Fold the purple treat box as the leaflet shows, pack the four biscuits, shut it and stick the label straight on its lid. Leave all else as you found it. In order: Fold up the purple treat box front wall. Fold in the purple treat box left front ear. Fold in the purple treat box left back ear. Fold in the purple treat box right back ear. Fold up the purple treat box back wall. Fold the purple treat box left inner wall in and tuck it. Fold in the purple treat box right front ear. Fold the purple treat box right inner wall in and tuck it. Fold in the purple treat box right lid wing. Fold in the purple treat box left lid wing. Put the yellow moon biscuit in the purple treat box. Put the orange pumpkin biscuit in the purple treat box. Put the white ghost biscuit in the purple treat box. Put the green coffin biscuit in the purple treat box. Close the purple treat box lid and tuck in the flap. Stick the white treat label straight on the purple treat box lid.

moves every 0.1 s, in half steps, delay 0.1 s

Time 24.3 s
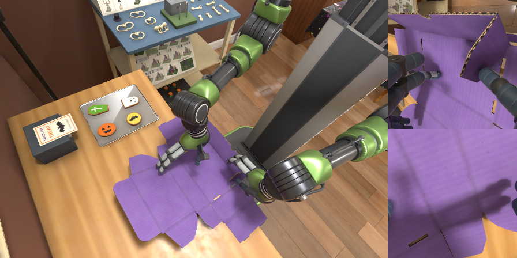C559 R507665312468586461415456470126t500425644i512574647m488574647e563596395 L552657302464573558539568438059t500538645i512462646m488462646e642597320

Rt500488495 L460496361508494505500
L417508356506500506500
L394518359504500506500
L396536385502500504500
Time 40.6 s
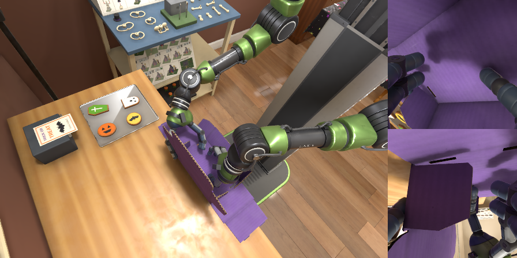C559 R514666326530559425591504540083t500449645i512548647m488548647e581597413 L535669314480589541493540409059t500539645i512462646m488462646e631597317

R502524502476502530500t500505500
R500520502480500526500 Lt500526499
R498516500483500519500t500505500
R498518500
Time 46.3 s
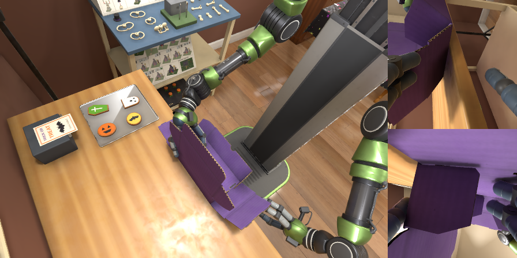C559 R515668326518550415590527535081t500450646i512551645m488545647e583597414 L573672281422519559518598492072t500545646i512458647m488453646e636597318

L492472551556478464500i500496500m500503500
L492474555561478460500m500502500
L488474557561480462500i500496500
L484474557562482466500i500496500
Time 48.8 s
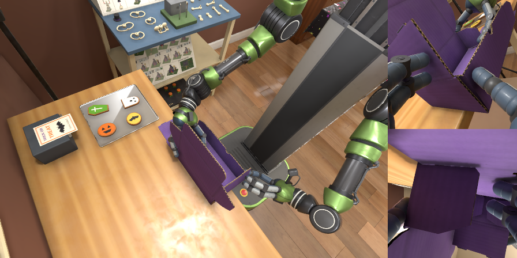C559 R515668326517550415590528535081t500450646i512550645m488545647e583597414 L561659301406498534524568569043t500530645i512468646m488471646e642596329

L488498497489504491500t500496500m500503500
L486496501482512479500t500496500i500503500
L484494505473520466500t500496500m500502500
L480494507469524454500t500497500
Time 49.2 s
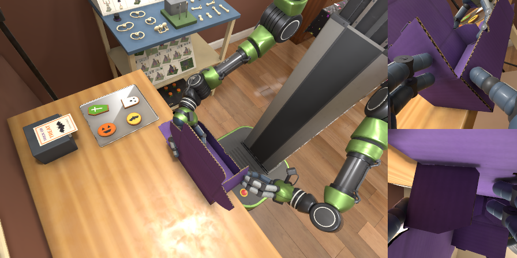C559 R515668326517550415590528535081t500450646i512550645m488545647e583597414 L560659301407507537530571564038t500527645i512471646m488474646e643596330

L476492508464526446500t500499500
L474496508466524442500i500500501m500500501
R498518500499498510500 L474498508468522438500t500501500m500499501
L475504510473520438500
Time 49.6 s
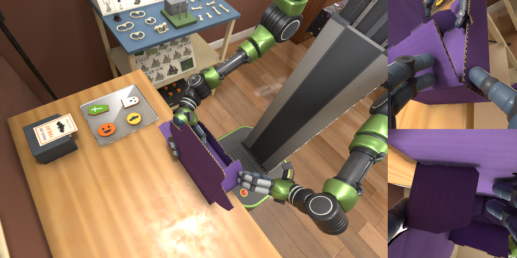C559 R515668326517550415590528535081t500449646i512550645m488545647e583597414 L558658302420540544559568544037t500527645i512472646m488474645e647596330

L474508508479518437500i500499500
L478516506488514447500
L484524501497508460500
L490528501504504476500
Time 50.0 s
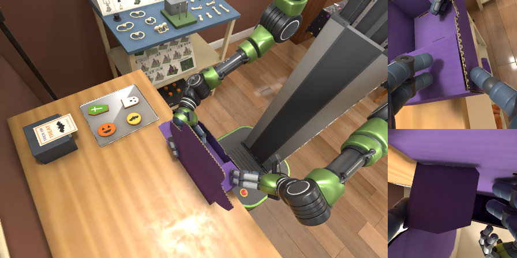C559 R515668326518550415590528535081t500450646i512550645m488545647e583597414 L555659303442568545582549531040t500528645i512471646m488471646e643597322

L496528498505500488500m500501500
L498522498
L498516498
Lt500500501
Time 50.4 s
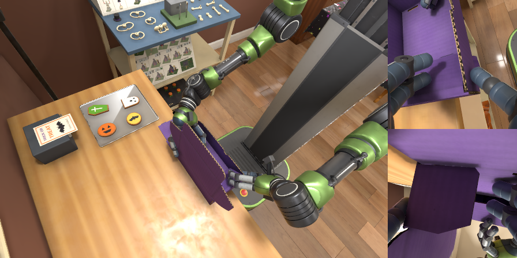C559 R515668326518550415590528535081t500450646i512550645m488545647e583597414 L555663304447571546585543531041t500528645i512471646m488469646e638597319

hold
hold
L498508498
hold
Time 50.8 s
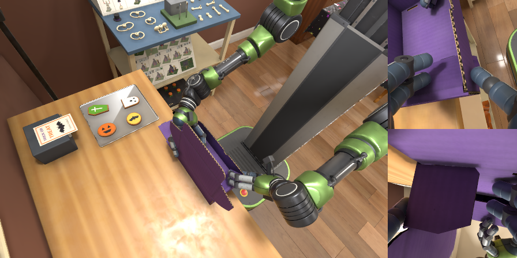C559 R515668326518550415590528535081t500450646i512550645m488545647e583597414 L555663304447571546585543531041t500529646i512471646m488469646e638597319

L500508496496506496500
L500508496488512497500
L502508494478526496500
L505508492470536494500
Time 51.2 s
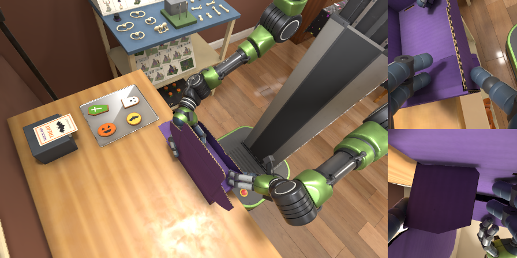C559 R515668326518550415590528535081t500450646i512550645m488545647e583597414 L555663303449573545586544526041t500529646i512471646m488469646e638597319

L507506489465546492500
L507506487465550490500
L505504486465552490500
L501502484467554488500
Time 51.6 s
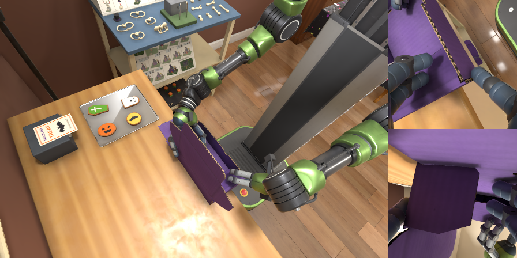C559 R515668326518550415590528535081t500450646i512550645m488545647e583597414 L556664302462583542590544495043t500530646i512471646m488467647e637597318

L497500480467554490500
L493500480465556490500
L491502483465554492500t500504500i500497501m500502500
L487502483464554495500i500497500
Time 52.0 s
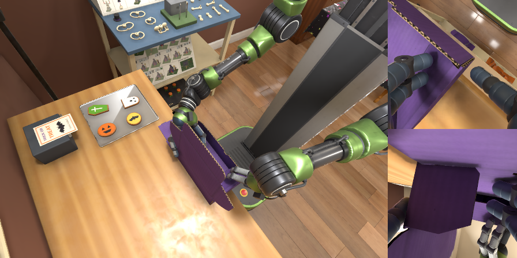C559 R515668326518550415590528535081t500450646i512550645m488545647e583597414 L556663299478591534584535459042t500529646i512471646m488467647e634597317

L483504485462552497500
L477506488462550497500
L468514498462542497500m500503500
L460520507464536497500
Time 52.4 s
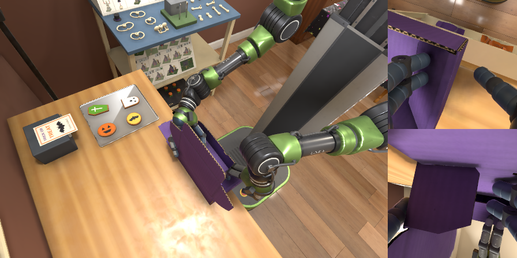C559 R515668326518550415590528535081t500450646i512550645m488545647e583597414 L554664297487597519568522430048t500533646i512468646m488466647e632597317

L459524513468526498500m500503500
L465522515476516498500m500503500
L477516510486508499500
hold
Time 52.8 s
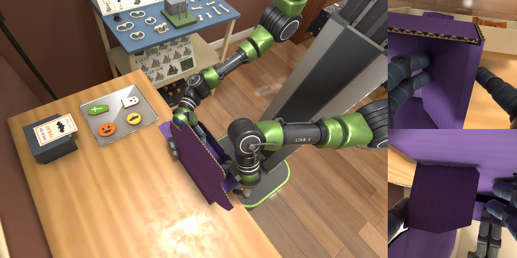C559 R514668326518550415590528535081t500450646i512550645m488545647e583597414 L548667299490599503557508418047t500533646i512468646m488469647e628597317

L494504502
hold
Lm500499500
Li500501501
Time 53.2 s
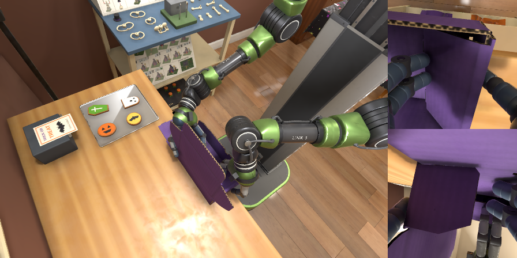C559 R515668326518550415590528535081t500450646i512550645m488545647e583597414 L547667299490599502557507418047t500533646i512468646m488470647e627597317

L498504498t500493498i500504499m500505499
L498506498498500498500
L500510496496500498500i500504499
L500512496494500496500t500494499i500504500m500505500
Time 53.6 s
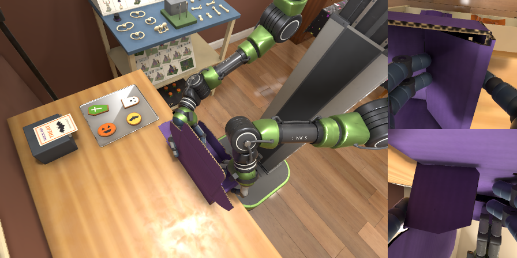C559 R514668326518550415590528535081t500450646i512550645m488545647e583597414 L547668299491600502557507418044t500531645i512469646m488471646e627597317

L500514496492500495500t500493499i500504500m500505499
L500518494489500493500t500493499i500505499m500506499
L502518494489500491500t500492499i500506499m500507499
L502518494489500491500t500492499i500506499m500507499
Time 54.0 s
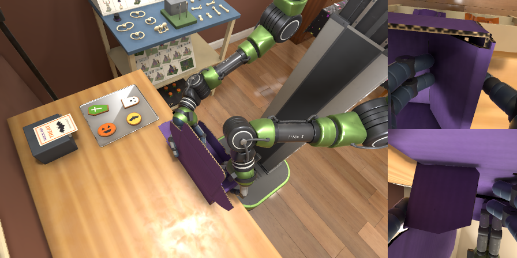C559 R515668326518550415590528535081t500450646i512550645m488545647e583597414 L548669298494600496557501418036t500527644i512473646m488475646e626597317

L504514494491500493500t500492499i500506500m500507499
L503510492t500491498i500506499m500507499
L503506492502500502500t500490498i500506499m500507499
L503504492511500507500t500490498i500507499m500508499
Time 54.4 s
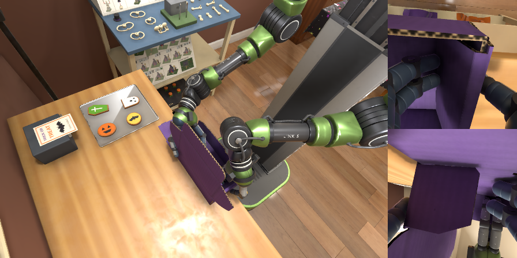C559 R514668326518550415590528535081t500450646i512550645m488545647e583597414 L548671297497600492557495418024t500521644i512479645m488480645e623597317

L503502492517500511500i500508499m500509498
L503500492521500515500t500490497i500510498m500512497
L504496494523500516500t500489497i500511497m500513496
L502494494523500516500t500489497i500512496m500514496
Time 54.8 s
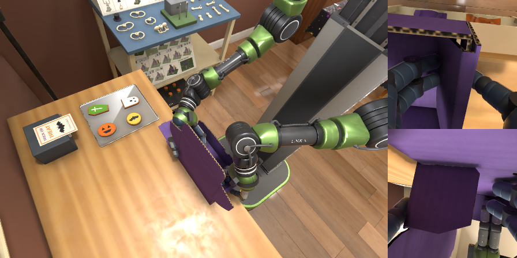C559 R514668326518550415590528535081t500450646i512550645m488545647e583597414 L549671296491600501556506418021t500518643i512479646m488480646e627597317

R500518500 L502494494523500514500t500489497i500513496m500515495
L502494494521500515500t500487496i500513496m500516495
L502494494519500513500t500486495i500514495m500517494
L502492494517500513500
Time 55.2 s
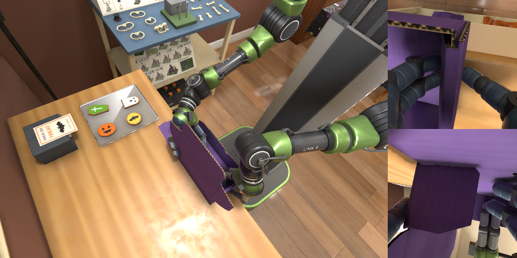C559 R514668326518550415590527535081t500450646i512550645m488545647e583597414 L549670296482597514555522419017t500517644i512482646m488482646e632597317

L502492494515500511500t500484494i500514495m500517493
L502492494513500509500t500483493i500514495m500517493
L502492496511498507500
L500492496508498505500t500483493i500513495m500516493
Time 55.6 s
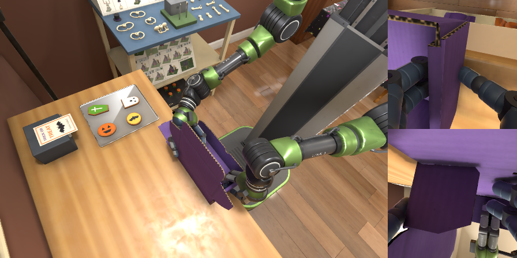C559 R514668326518550415590527535081t500450646i512550645m488545647e583597414 L550670295477595522554531422006t500513643i512490644m488490644e635598317

L498494498506500504500t500483492m500514494
Lt500482492i500511496
L498496498502500502500t500481492i500512495m500516493
Lt500480491i500513494m500517492
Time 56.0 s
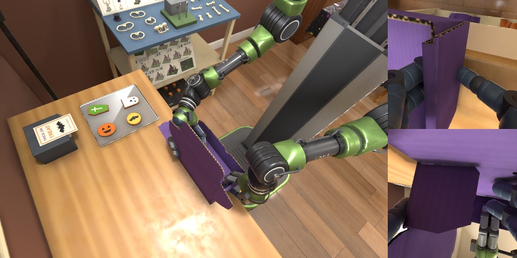C559 R514668326518550415590527535081t500450646i512550645m488545647e583597414 L550669295475593525553535423005t500512643i512490644m488490645e636597317

Lt500479490i500514493m500518491
L498496500t500478489i500515493m500519490
Lt500483492i500512495m500515493
Lt500494498i500504499m500505498
Lt500501500i500499500m500499500
Lt500502500i500498500m500498500
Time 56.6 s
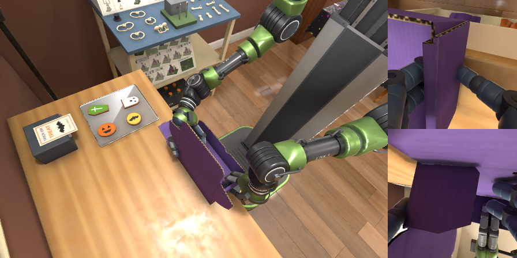C559 R514668326518550415590527535081t500450646i512550645m488545647e583597414 L550669295474593525553535423006t500513644i512490645m488490646e636597318

Lt500502500i500496500m500497500
Lt500502499i500496500m500496500
Lt500505500i500493501m500493501
Lt500507501i500494501m500493501
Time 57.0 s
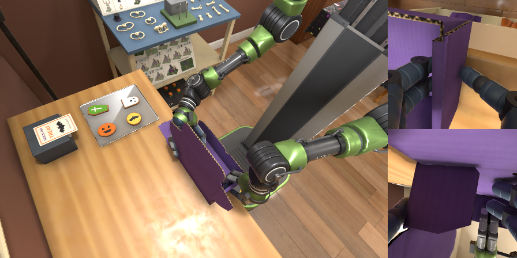C559 R514668326518550415590528535081t500450646i512550645m488545647e583597414 L550668295474593525553536423013t500517644i512486645m488486646e636597318

Lt500504501i500495501
Lt500502501i500497501m500497500
Lm500498500
L498496498
L498488498498500498500i500499500
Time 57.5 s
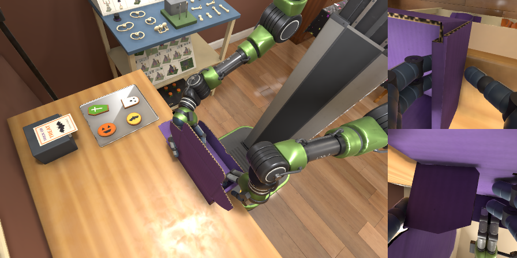C559 R514668326518550415590528535081t500450646i512550645m488545647e583597414 L550668295474593525553536423025t500522645i512480647m488480646e636597318

L498464498490500495500
L498442498481500489500
L501430488477500484500
L502432478478500477500
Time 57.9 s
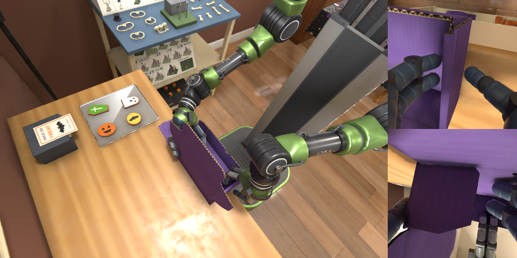C559 R514668326518550415590528535081t500450646i512550645m488545647e583597414 L550662294477595519554529421025t500522645i512479647m488479646e636597318

L504454470488502477500
L502480472499504482500
L503508480505502488500
L501526488
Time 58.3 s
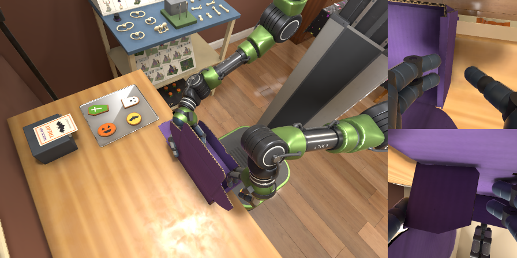C559 R514668326518550415590528535081t500450646i512550645m488545647e583597414 L551655290488598513556517419025t500522645i512479647m488479646e632597316

L500532496
L498530498
L498530500
L500530498
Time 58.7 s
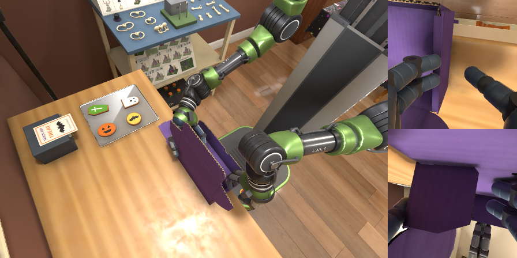C559 R515668326518550415589528535081t500449646i512549645m488545647e583597414 L551657289489598515556519419025t500522645i512480645m488480645e630597316

Li500499502m500499502
R498518498 Li500498503m500498503
hold
Li500498504m500498504
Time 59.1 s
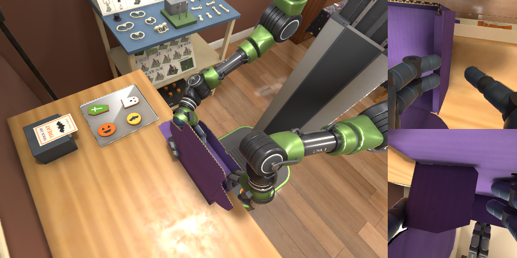C559 R515668326518550415589528535081t500449646i512549645m488545647e582597414 L551657289489598516555520419025t500522645i512480645m488480645e630597316

hold
Li500498504
hold
hold
R498514498506500504500 L500520498
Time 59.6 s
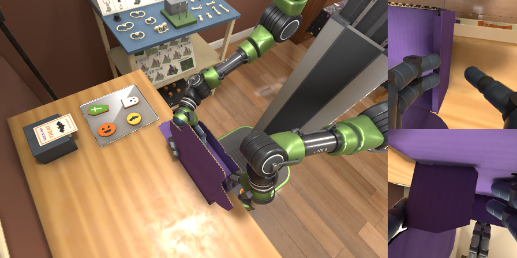C559 R515668326518550415589528535081t500449646i512549645m488545647e582597414 L551657289488598516555520419025t500522645i512479646m488479646e630597316

R496510496512500497500 L498510500i500498503
R496502496521500484500 L496494502
R492492497526500472500 L490476507498500500500
R488482499529500464500 L473466522505498508500
